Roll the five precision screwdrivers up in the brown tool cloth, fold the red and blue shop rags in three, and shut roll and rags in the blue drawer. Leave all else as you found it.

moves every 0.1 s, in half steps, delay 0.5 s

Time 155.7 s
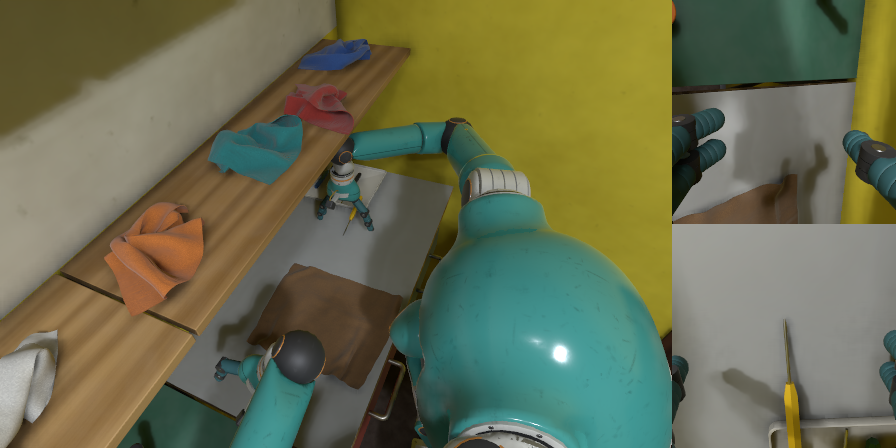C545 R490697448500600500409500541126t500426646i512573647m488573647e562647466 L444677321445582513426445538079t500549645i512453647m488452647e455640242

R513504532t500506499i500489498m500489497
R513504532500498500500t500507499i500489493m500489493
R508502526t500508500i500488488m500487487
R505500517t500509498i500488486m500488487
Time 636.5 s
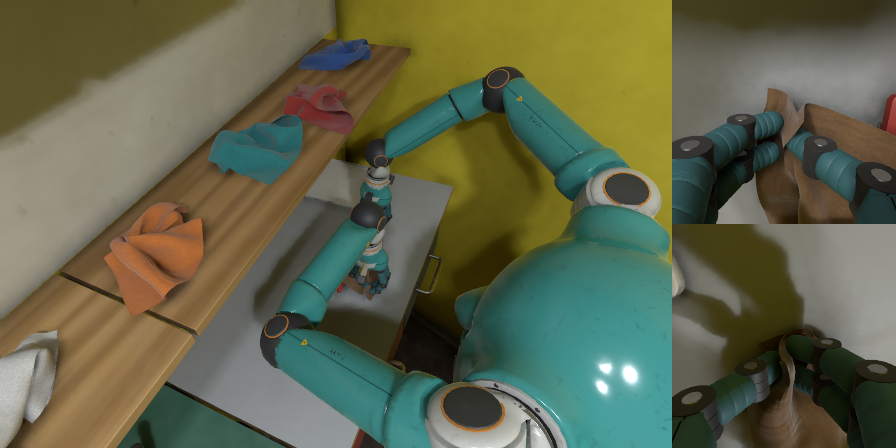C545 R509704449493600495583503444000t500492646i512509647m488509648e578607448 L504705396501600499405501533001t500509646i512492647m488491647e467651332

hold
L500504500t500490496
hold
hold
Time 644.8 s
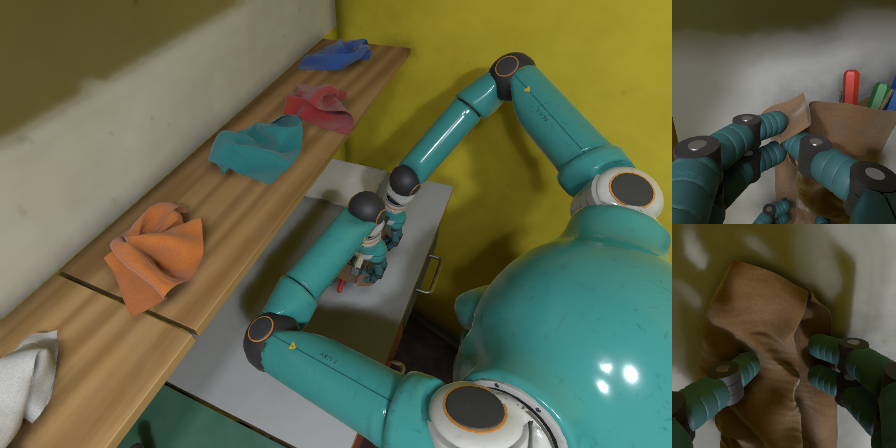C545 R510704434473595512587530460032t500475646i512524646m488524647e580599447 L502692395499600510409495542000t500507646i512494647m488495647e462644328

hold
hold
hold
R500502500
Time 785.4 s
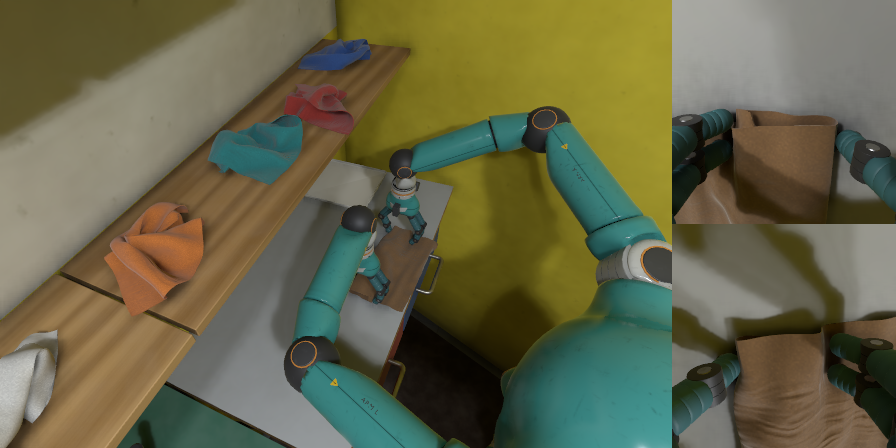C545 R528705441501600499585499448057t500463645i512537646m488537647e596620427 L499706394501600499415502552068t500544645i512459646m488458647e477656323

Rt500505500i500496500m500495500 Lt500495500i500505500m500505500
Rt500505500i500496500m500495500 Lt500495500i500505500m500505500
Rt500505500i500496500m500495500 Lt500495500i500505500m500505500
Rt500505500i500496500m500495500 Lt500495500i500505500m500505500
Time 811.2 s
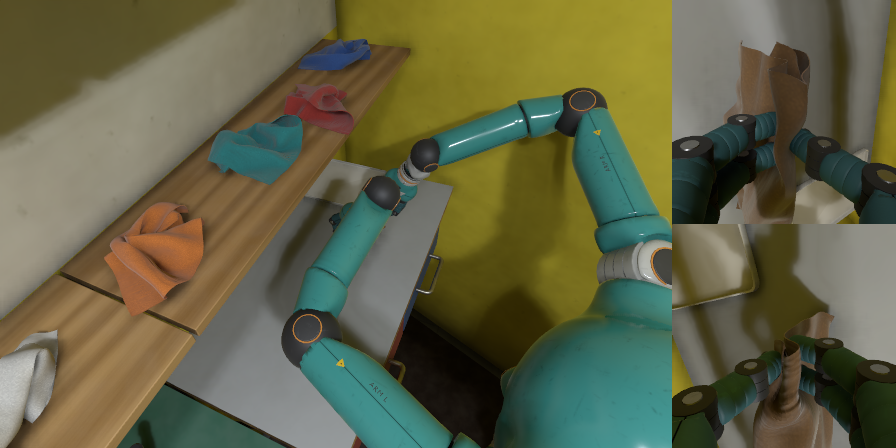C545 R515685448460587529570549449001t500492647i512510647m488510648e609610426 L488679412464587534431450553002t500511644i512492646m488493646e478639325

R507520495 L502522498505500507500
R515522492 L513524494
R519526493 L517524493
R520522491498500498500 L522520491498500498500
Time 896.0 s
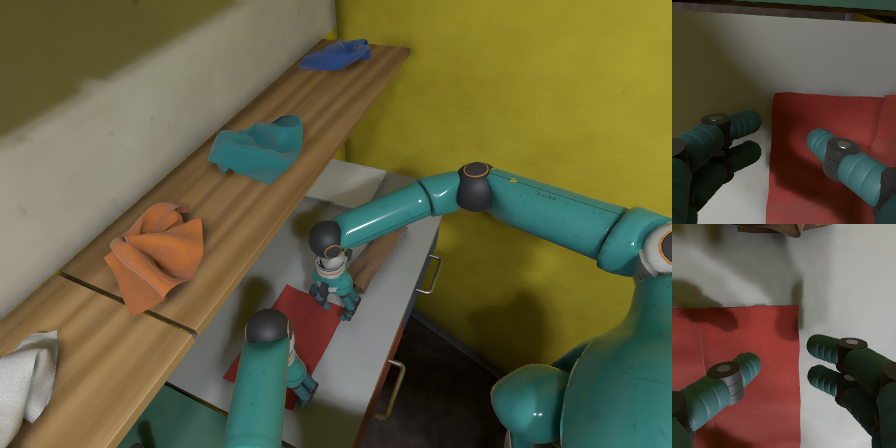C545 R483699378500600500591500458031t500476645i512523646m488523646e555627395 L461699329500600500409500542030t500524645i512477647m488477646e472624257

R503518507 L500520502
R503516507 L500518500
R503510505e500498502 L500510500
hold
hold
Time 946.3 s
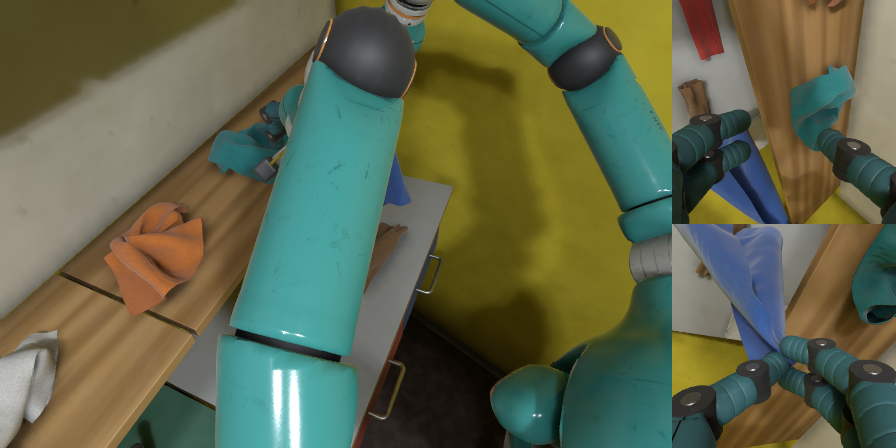C545 R507581413472589536404473492000t500494645i512505647m488502646e586571400 L479576353463575554440436548044t500531646i512470647m488470647e488566257

hold
hold
hold
hold
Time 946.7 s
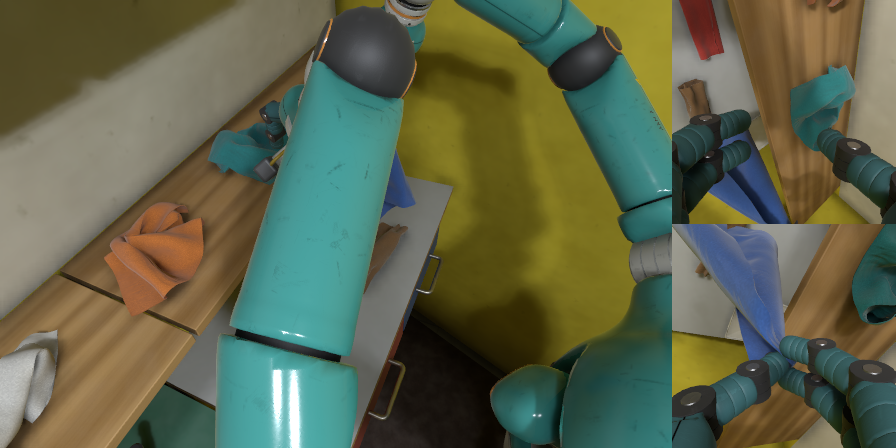C545 R507581413472589536404473492000t500494645i512505647m488502646e586571400 L479576353463575554440436548044t500531646i512470647m488470647e488566257

hold
hold
hold
hold
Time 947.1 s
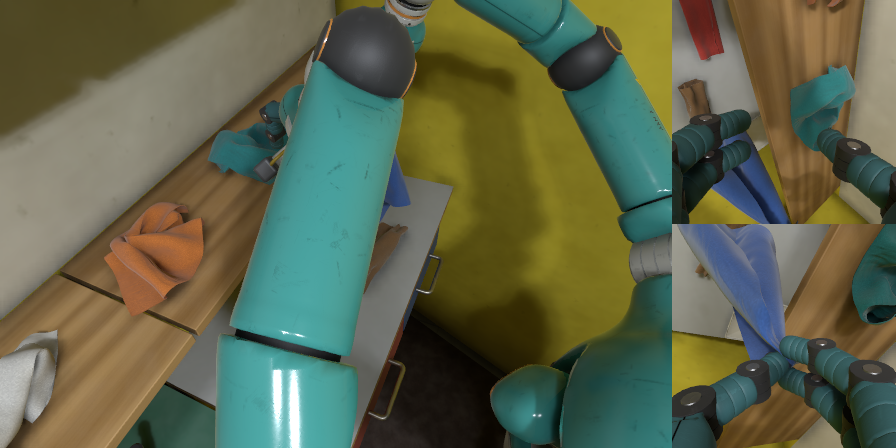C545 R507581413472589536404473492000t500494645i512505647m488502646e586571400 L479576353463575554440436548044t500531646i512470647m488470647e488566257

hold
hold
hold
hold
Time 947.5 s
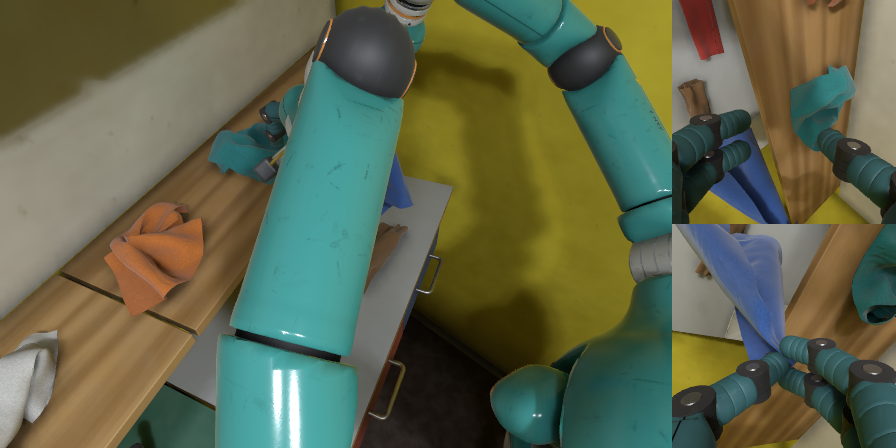C545 R507581413472589536404473492000t500494645i512505647m488502646e586571400 L479576353463575554440436548044t500531646i512470647m488470647e488566257

hold
hold
hold
hold
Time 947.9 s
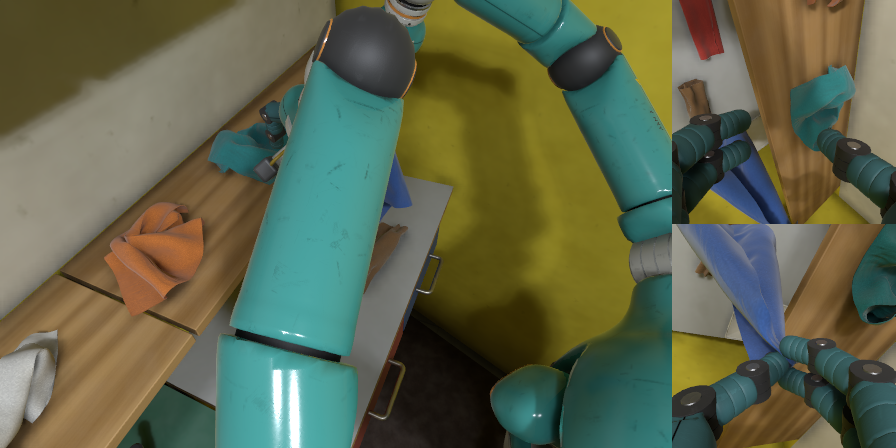C545 R507581413472589536404473492000t500494645i512505647m488502646e586571400 L479576353463575554440436548044t500531646i512470647m488470647e488566257

hold
hold
hold
hold
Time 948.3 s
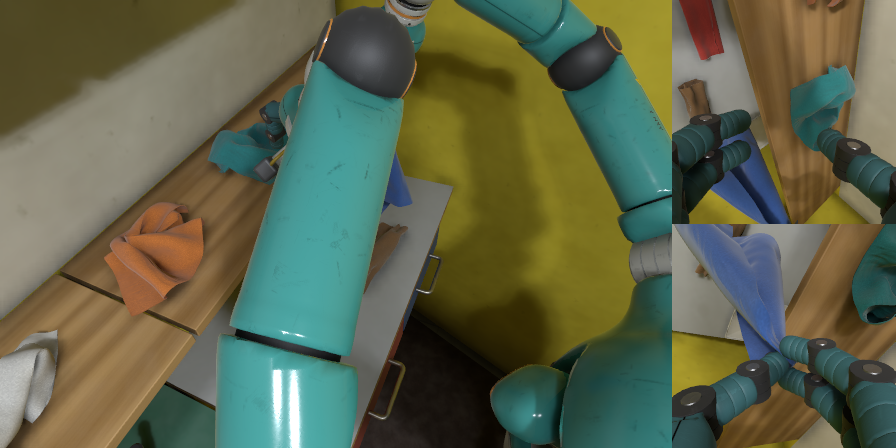C545 R507581413472589536404473492000t500494645i512505647m488502646e586571400 L479576353463575554440436548044t500531646i512470647m488470647e488566257

hold
hold
hold
hold
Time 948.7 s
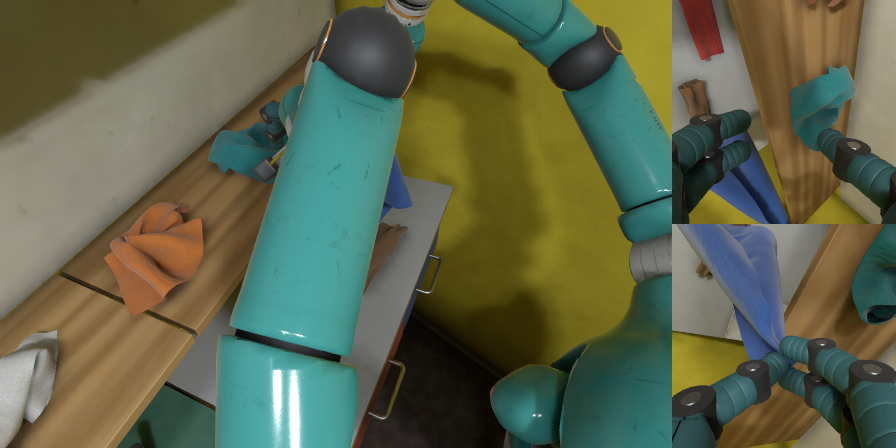C545 R507581413472589536404473492000t500494645i512505647m488502646e586571400 L479576353463575554440436548044t500531646i512470647m488470647e488566257

hold
hold
hold
hold
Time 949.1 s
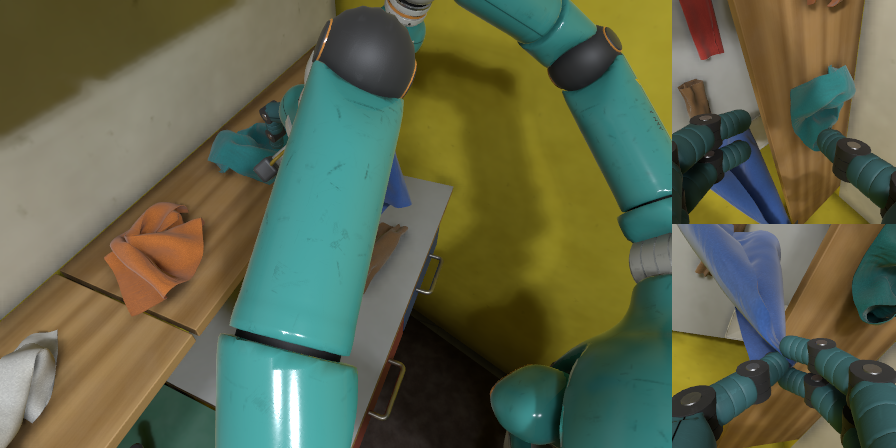C545 R507581413472589536404473492000t500494645i512505647m488502646e586571400 L479576353463575554440436548044t500531646i512470647m488470647e488566257

hold
hold
hold
hold
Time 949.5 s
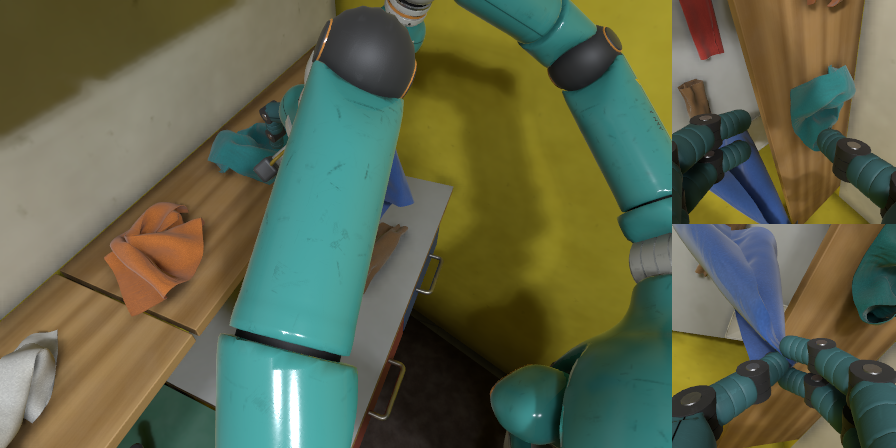C545 R507581413472589536404473492000t500494645i512505647m488502646e586571400 L479576353463575554440436548044t500531646i512470647m488470647e488566257

hold
hold
hold
hold
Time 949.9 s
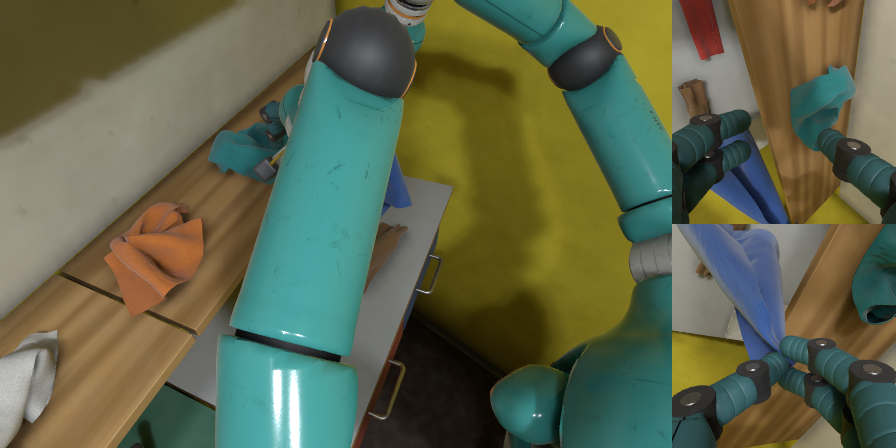C545 R507581413472589536404473492000t500494645i512505647m488502646e586571400 L479576353463575554440436548044t500531646i512470647m488470647e488566257

hold
hold
hold
hold
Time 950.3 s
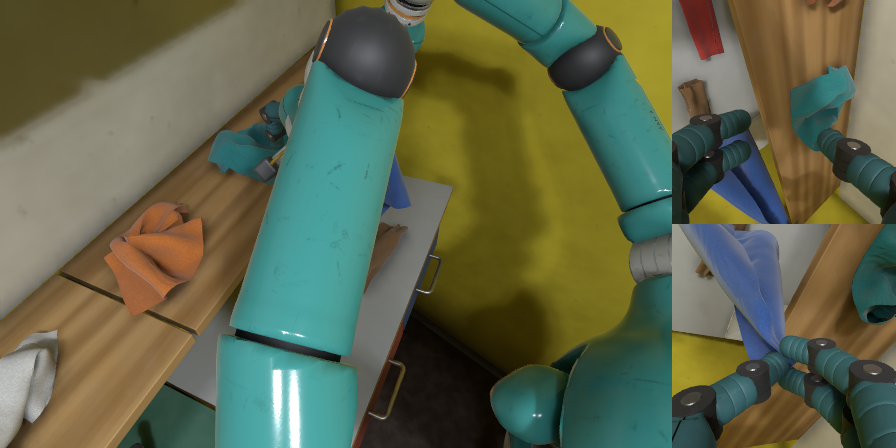C545 R507581413472589536404473492000t500494645i512505647m488502646e586571400 L479576353463575554440436548044t500531646i512470647m488470647e488566257

hold
hold
hold
hold
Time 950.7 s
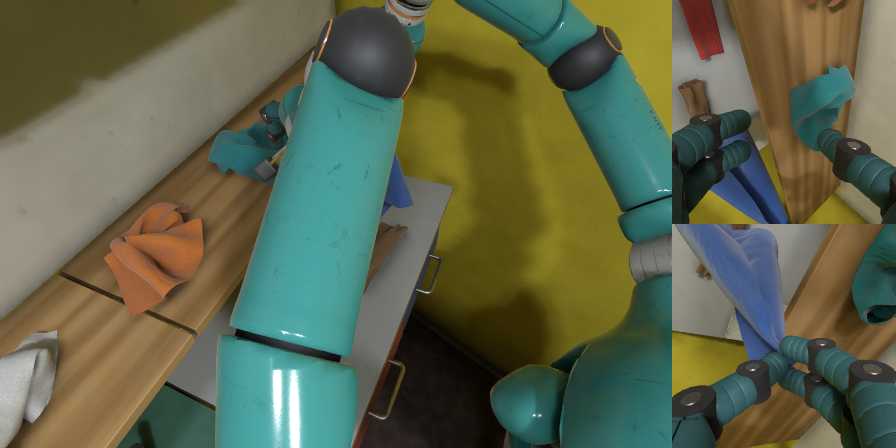C545 R507581413472589536404473492000t500494645i512505647m488502646e586571400 L479576353463575554440436548044t500531646i512470647m488470647e488566257

hold
hold
hold
hold
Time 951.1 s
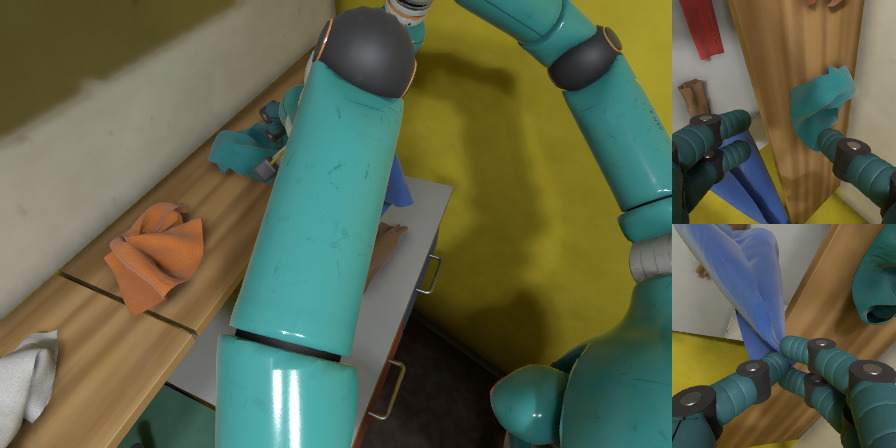C545 R507581413472589536404473492000t500494645i512505647m488502646e586571400 L479576353463575554440436548044t500531646i512470647m488470647e488566257

hold
hold
hold
hold
hold
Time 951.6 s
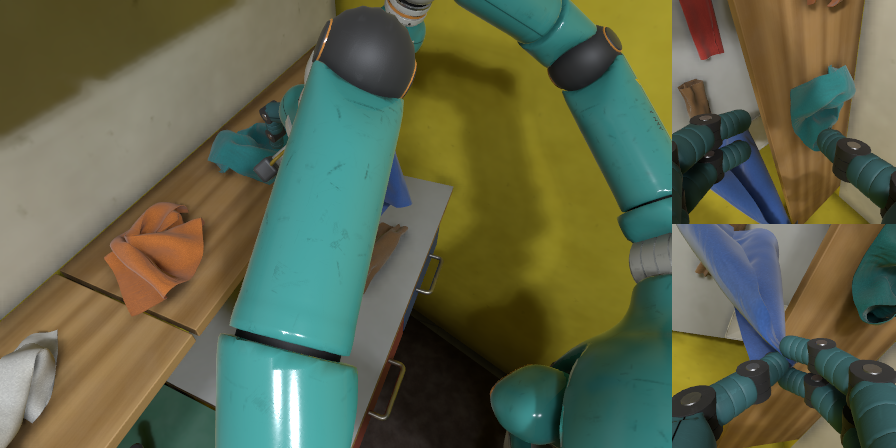C545 R507581413472589536404473492000t500494645i512505647m488502646e586571400 L479576353463575554440436548044t500531646i512470647m488470647e488566257

hold
hold
hold
hold
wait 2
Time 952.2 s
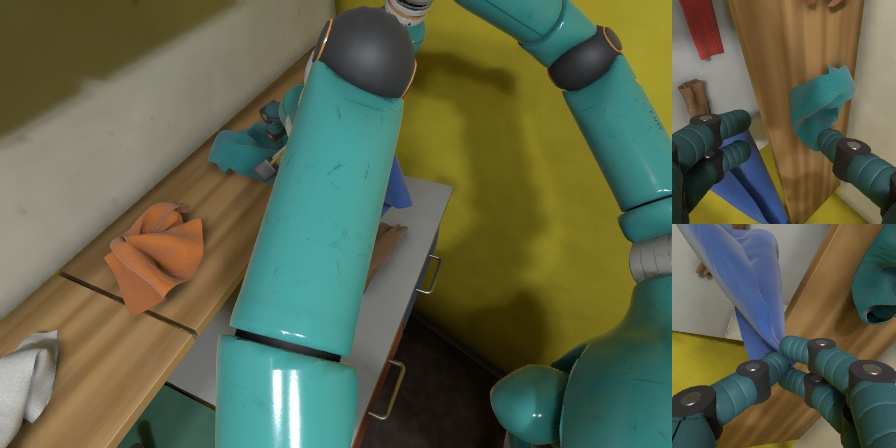C545 R507581413472589536404473492000t500494645i512505647m488502646e586571400 L479576353463575554440436548044t500531646i512470647m488470647e488566257

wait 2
R497502493500496500500 L498510489502500500500t500495500i500506500m500505500
R492504487500490500500 L494520477
R487506478500484500500 L490532462504502501500t500495500i500506500m500505500
R484506473500480500500 L487540453506502501500t500497499i500502499m500502499
R482506471500478500500 L485544451t500493498i500505499m500505499
R482508471500478500500 L487544451504500503500t500498500i500502500m500502500
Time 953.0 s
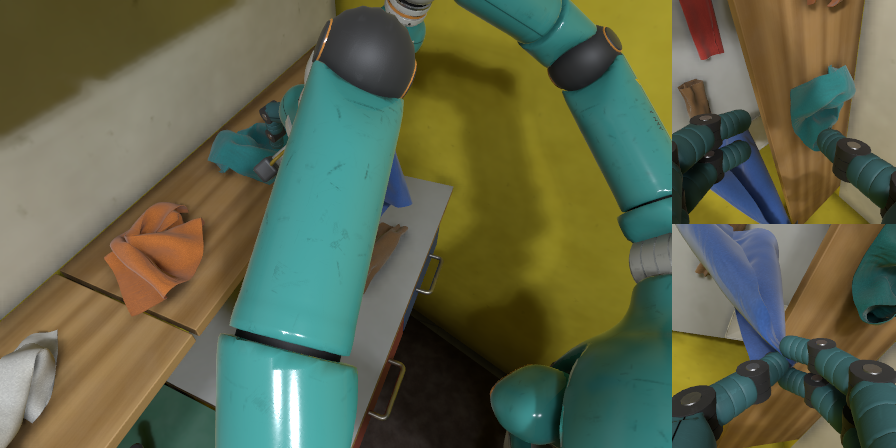C545 R507581413472589536404473492000t500494645i512505647m488502646e586571400 L479576353463575554440436548044t500531646i512470647m488470647e488566257

R484508473500478500500 L487544451506502503500t500495499i500505499m500504499
R484508473500478500500 L487544451506502501500t500502501i500498501m500500501
R484508471500478500500 L485544451504502501500
R482508471500478500500 L487544451504502501500
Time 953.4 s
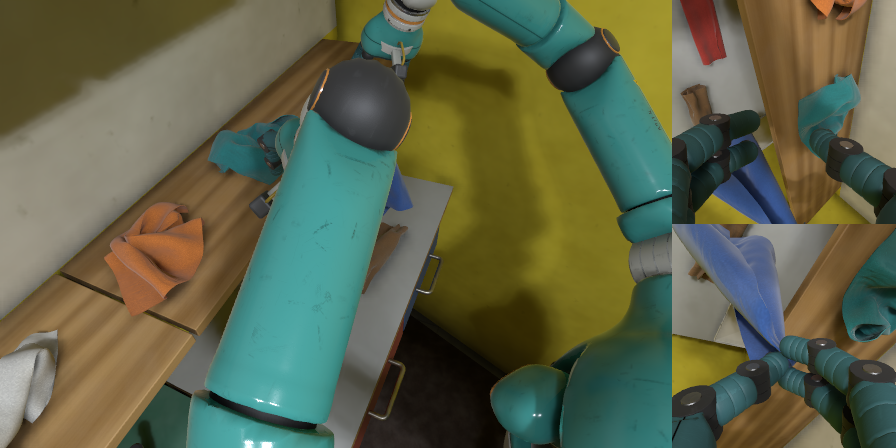C545 R505583409468589533406473482000t500494645i512505647m488503646e585571400 L477582346463573557441434546033t500526645i512476647m488475646e482570247

R482508471500478500500 L487544453504502501500i500499500
R482508471500478500500 L487544451504500501500
R484508471500478500500 L487544451504500501500
R484508473498478500500 L488542458506500499500
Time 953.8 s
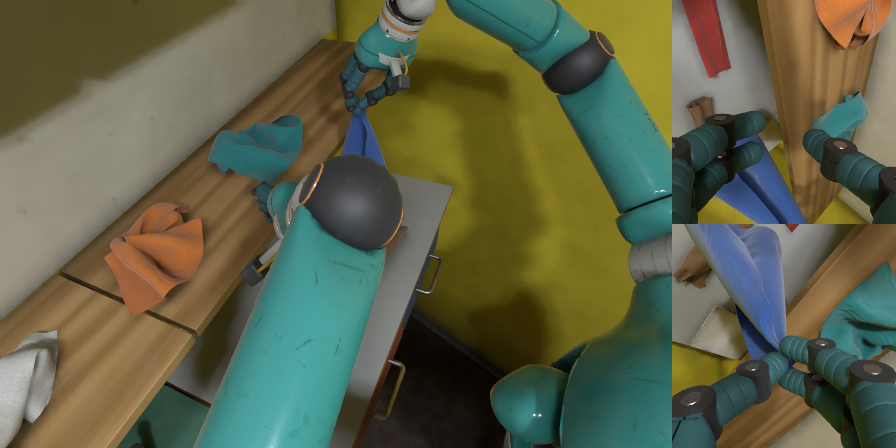C545 R501584402463589527410473467000t500494645i512505647m488503646e584573400 L474592336462570560442431544025t500521645i512480646m488478646e477576234

R484508473498478502500 L496538475509498491500
R482508473500478502500e494502499 L503534492513496484500
R482508473500478500500e492500497 L506530501515496480500e502516476
R482508473500478500500 L506528503516494478500
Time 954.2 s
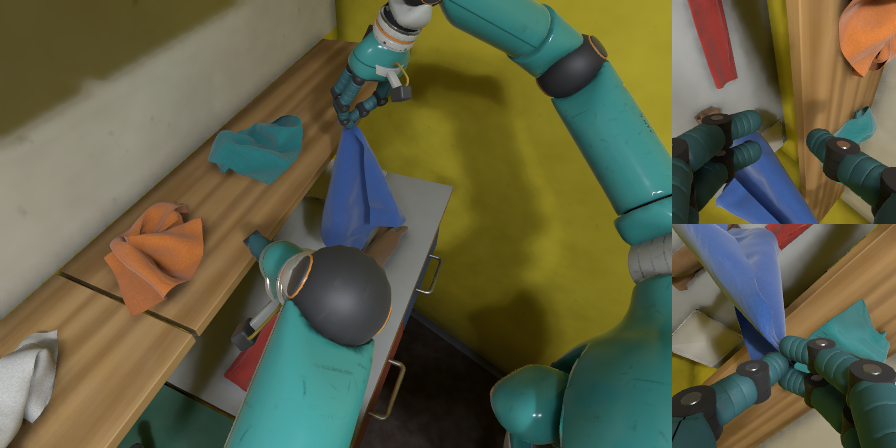C545 R497586396459589521416473452000t500494645i512505647m488503646e582574400 L472601326462568563443429542030t500524645i512477647m488477647e475583220

R484508471500478500500 L508528501516494478500
R484506473500478500500 L508528501515494480500
R482508473500478500500 L508528501515494480500
R482510473500478500500 L508530501515494480500
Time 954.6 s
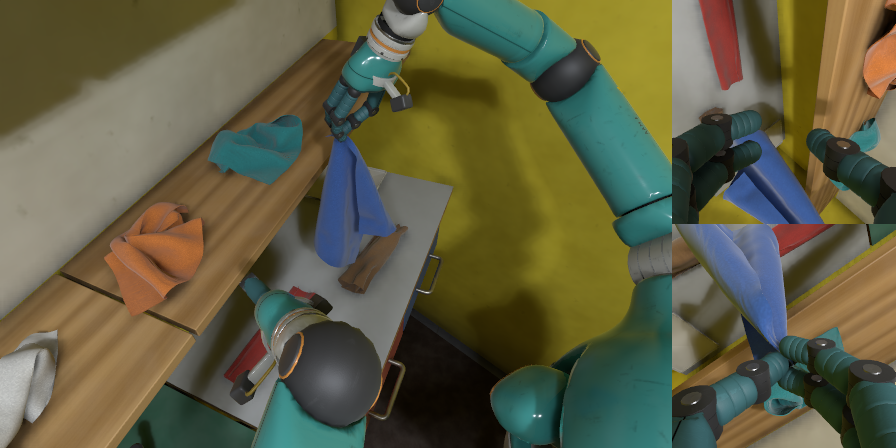C545 R493588390456589513425472440000t500494645i512505646m488502646e580575400 L471609320465566567439430536030t500524645i512477647m488477647e475589210

R484508473500478500500 L506528501517496480500
R482508473500478500500 L508528501517496480500
R482508471500478500500 L508530501515494480500
R482508473500478500500 L506530501515494480500
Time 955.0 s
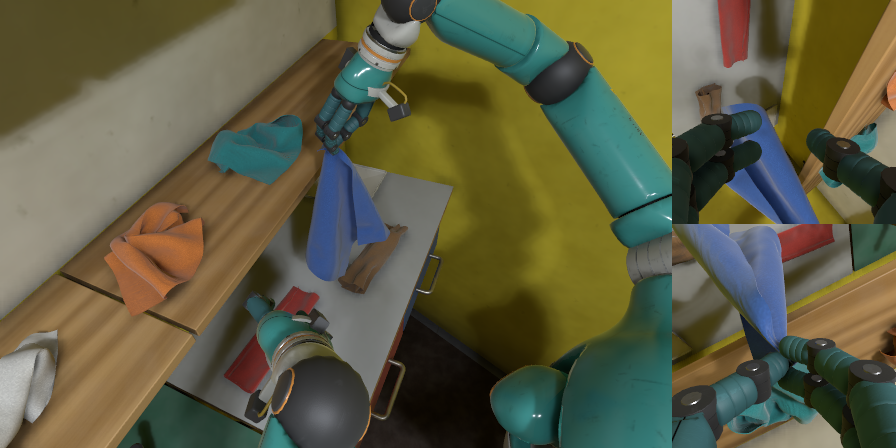C545 R490589384455589506436472428000t500494645i512505646m488502646e577576400 L472615320471562573427437525030t500524645i512477647m488477647e476593206

R482508473500478502500 L506528503515494480500
R482508473500478502500 L508530503515494480500
R484508473500478500500 L508530501515496480500
R482508471500478500500 L508530501515496480500
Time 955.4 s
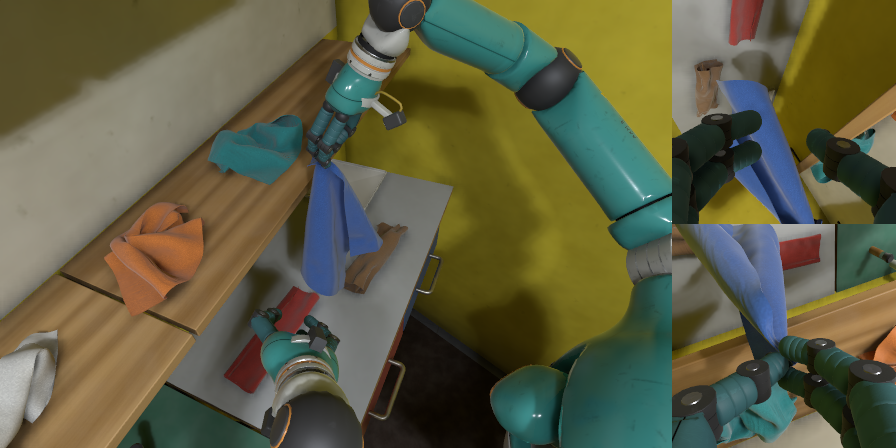C545 R486591377455589499449473419000t500494645i512505646m488502646e574578399 L474621321477557579417446515030t500524645i512477647m488477647e476598202

R482508471500480500500 L508530501515494480500
R482508473500480500500e482500487 L508530501515494480500e504534488
R482508473500478500500 L508528501517494480500e504536488
R482506473500478500500 L508528501517494480500
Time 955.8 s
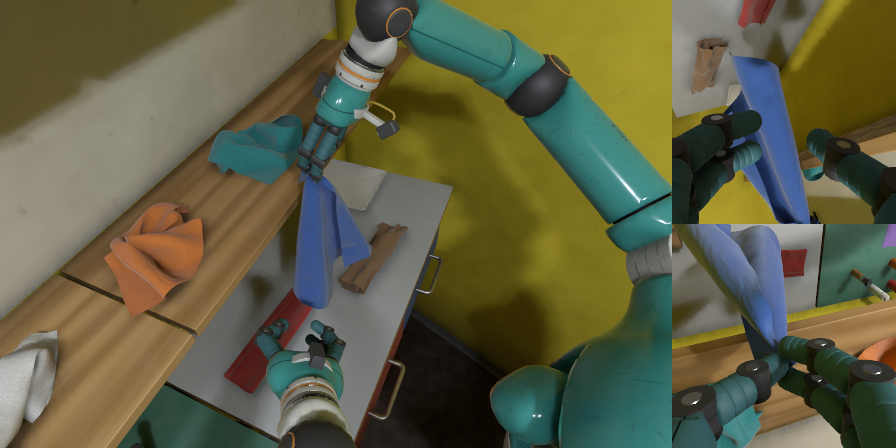C545 R482593371455589491463472411000t500494645i512505646m488502646e570579398 L476627321481551584410457505030t500524645i512477647m488477647e476604199

R482512473500478500500 L508532501516494478500
R482506473500478502500 L506528503515494480500
R482508473500478500500 L508530503515494480500
R482508473500480500500 L508528501515494480500
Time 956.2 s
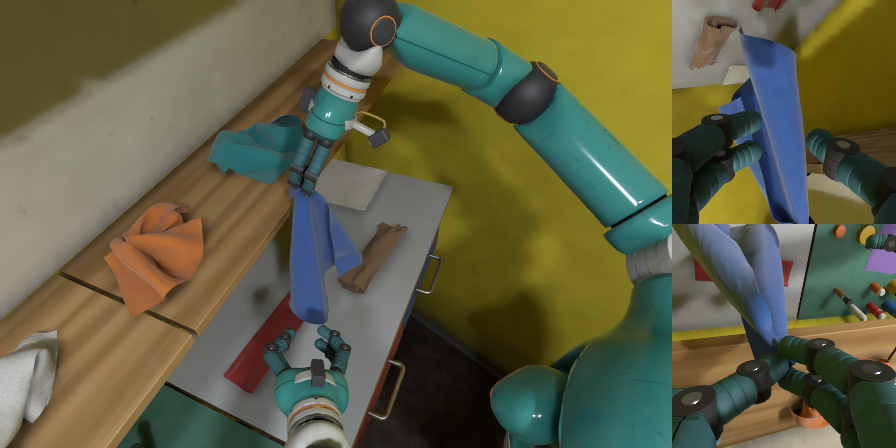C545 R478595365457589484477472407000t500494645i512505646m488502646e565581395 L478633322484543589404471497030t500524645i512477647m488477647e476612196

R485506477500484500500 L506524501513496484500
R490504484500488500500 L504516501510498489500
R497502493 L502508500
hold
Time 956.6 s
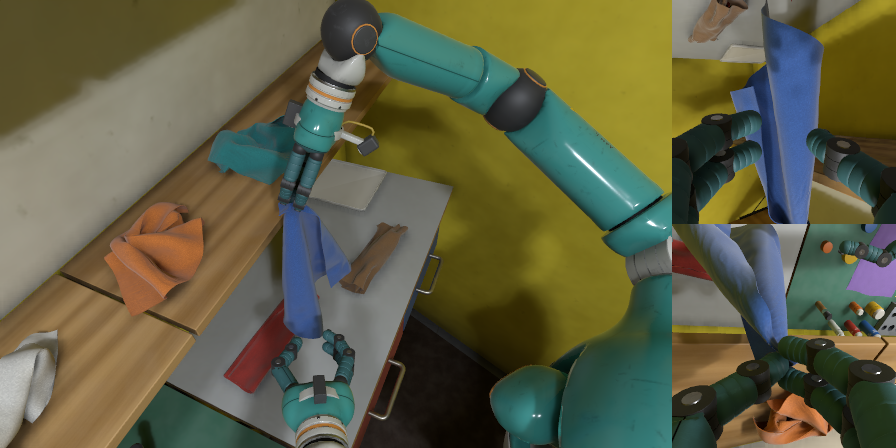C545 R475597359460589477493472404000t500494645i512504646m488502646e560582392 L479639322486534593401487490030t500524645i512477647m488477647e477622194

R500500500 L500500500500498500500
hold
hold
hold
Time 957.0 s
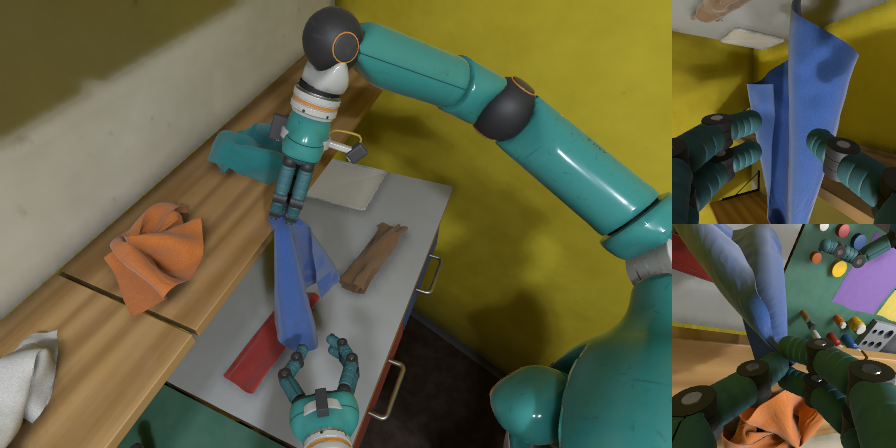C545 R472598354464589473505472404000t500494645i512504646m488502646e555583389 L481644323487527595401499486030t500524645i512477647m488477647e479634193

hold
hold
hold
hold
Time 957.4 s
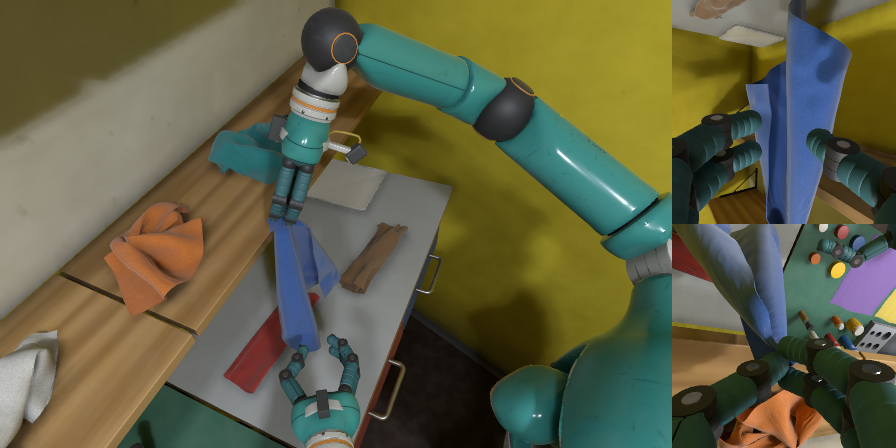C545 R472598354464589472506472404000t500494645i512504646m488502646e555583389 L481645323486527595401500485030t500524645i512477647m488477647e480635193

hold
hold
hold
hold
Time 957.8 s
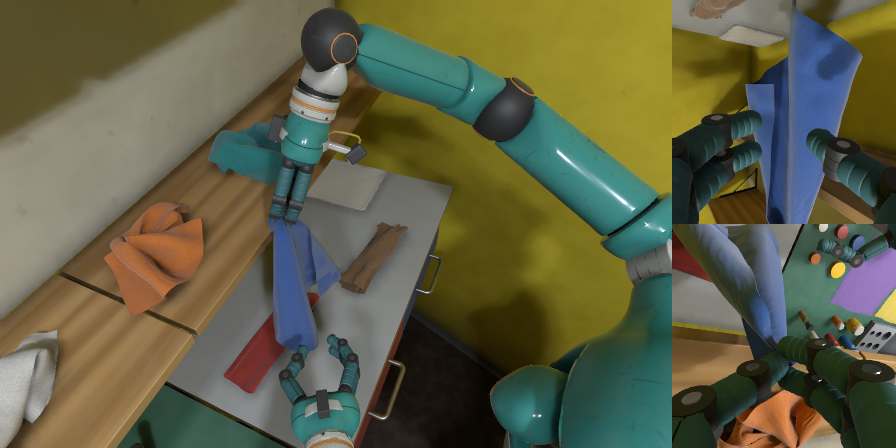C545 R472598354464589472506472404000t500494645i512504646m488502646e555583389 L481644323486526595401500485030t500524645i512477647m488477647e480635193

hold
hold
hold
hold
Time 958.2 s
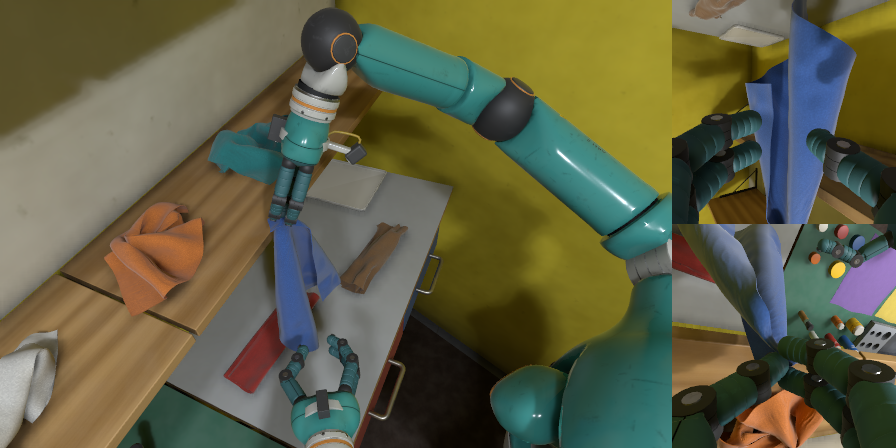C545 R472598354464589472506472404000t500494645i512504646m488502646e555583389 L481644323486526595401500485030t500524645i512477647m488477647e480635193

hold
hold
hold
hold
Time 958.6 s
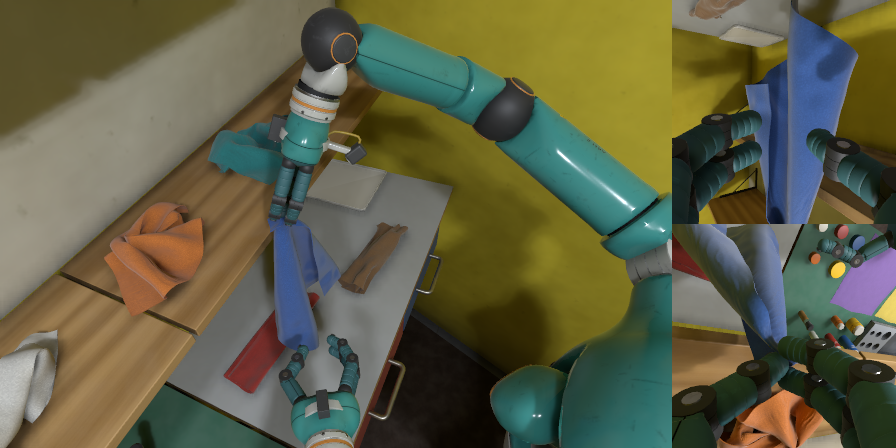C545 R472598354464589472506472404000t500494645i512504646m488502646e555583389 L481644323486526595401500485030t500524645i512477647m488477647e480635193

hold
hold
hold
hold
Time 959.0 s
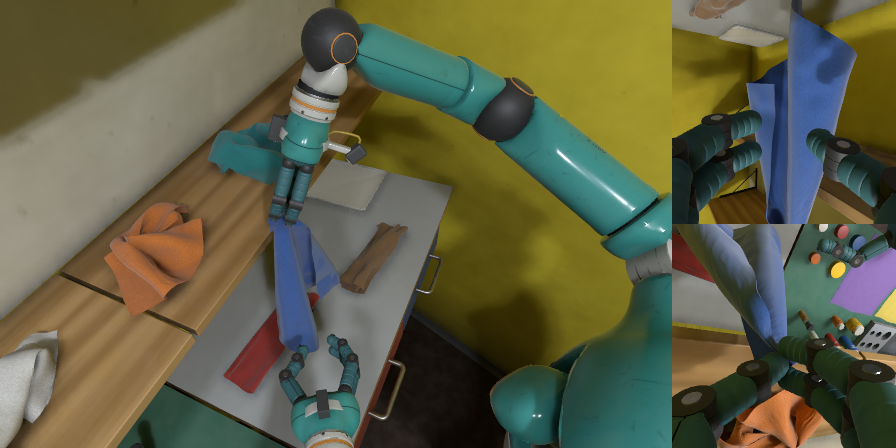C545 R472598354464589472506472404000t500494645i512504646m488502646e555583389 L481644323486527595401500485030t500524645i512477647m488477647e480635193

hold
hold
hold
hold
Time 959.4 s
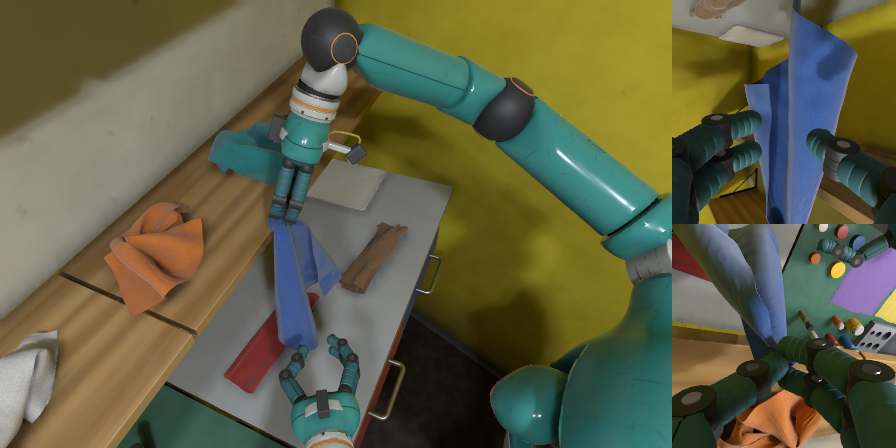C545 R472598354464589472506472404000t500494645i512504646m488502646e555583389 L481644323486527595401500485030t500524645i512477647m488477647e480635193

hold
hold
hold
hold
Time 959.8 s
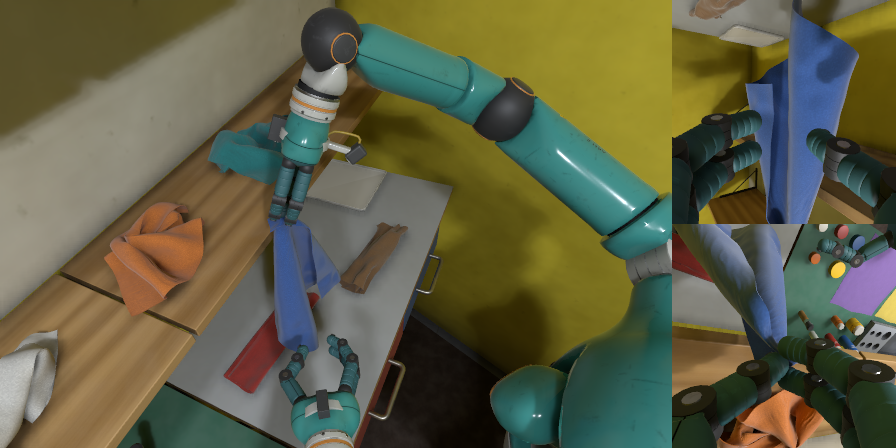C545 R472598354464589472506472404000t500494645i512504646m488502646e555583389 L481644323486527595401500485030t500524645i512477647m488477647e480635193

hold
hold
hold
hold
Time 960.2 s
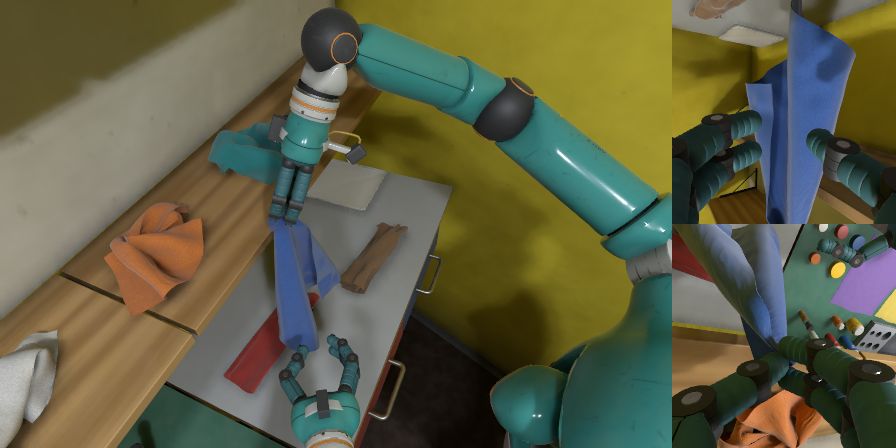C545 R472598354464589472506472404000t500494645i512504646m488502646e555583389 L481644323486527595401500485030t500524645i512477647m488477647e480635193

hold
hold
hold
hold
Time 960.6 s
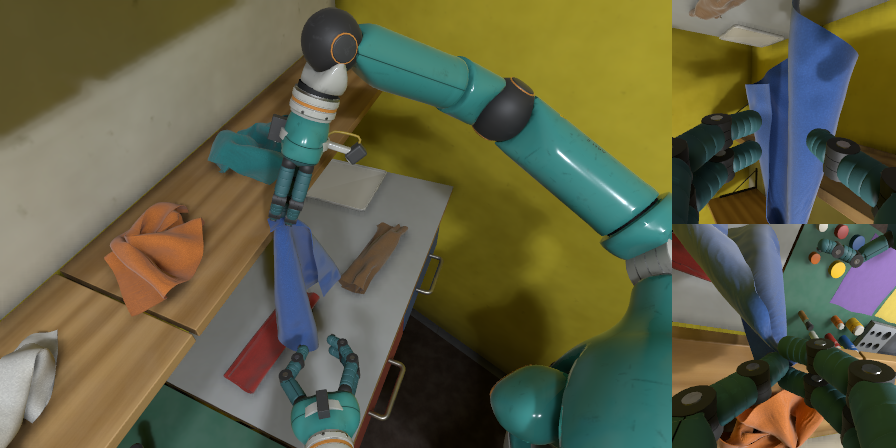C545 R472598354464589472506472404000t500494645i512504646m488502646e555583389 L481644323486527595401500485030t500524645i512477647m488477647e480635193

hold
hold
hold
hold
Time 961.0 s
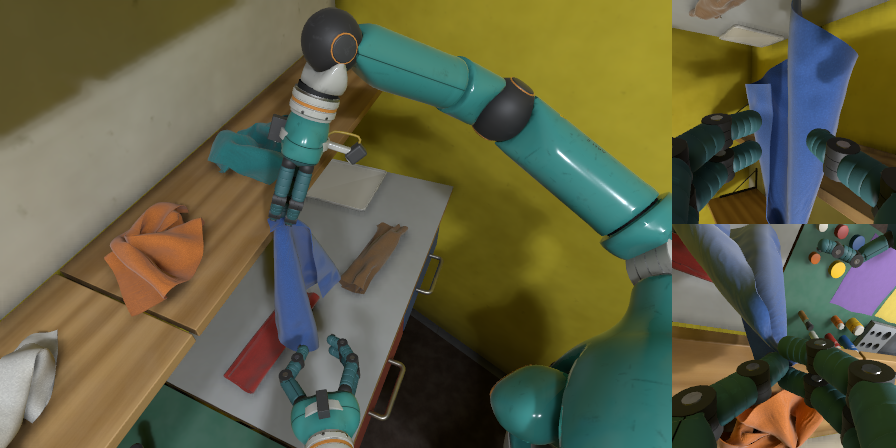C545 R472598354464589472506472404000t500494645i512504646m488502646e555583389 L481644323486527595401500485030t500524645i512477647m488477647e480635193

hold
hold
hold
hold
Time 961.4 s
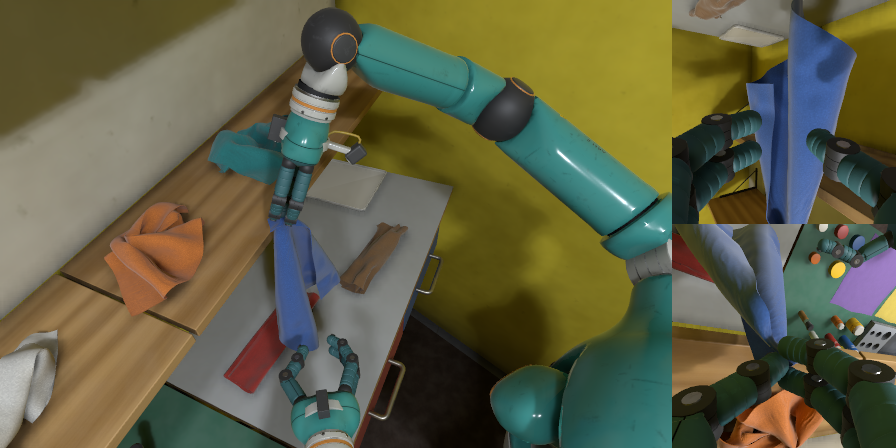C545 R472598354464589472506472404000t500494645i512504646m488502646e555583389 L481644323486527595401500485030t500524645i512477647m488477647e480635193

hold
hold
L505502509500502500500
L507504519
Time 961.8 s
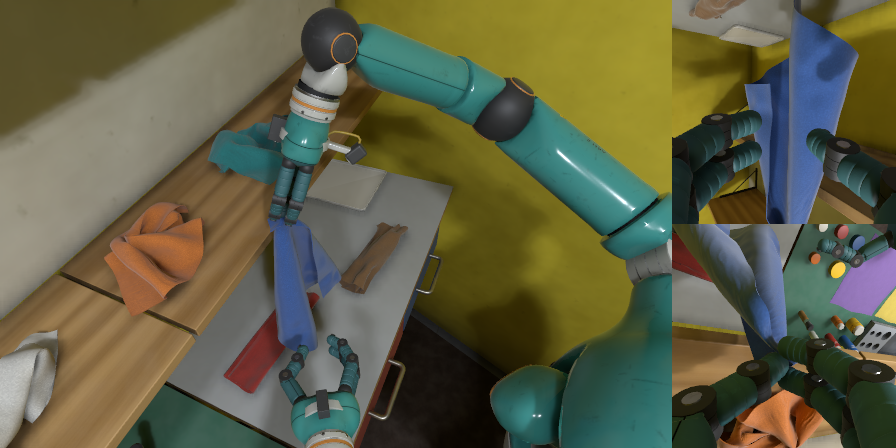C545 R472598354464589472506472404000t500494645i512504646m488502646e555583389 L481644323486527595401500485030t500524645i512477647m488477647e480635193

L509504530
L512506536502502500500
L514506539
L514508537502502500500
L514506537e501542545
L512506538500502500500e501540545
L504506539e497526542
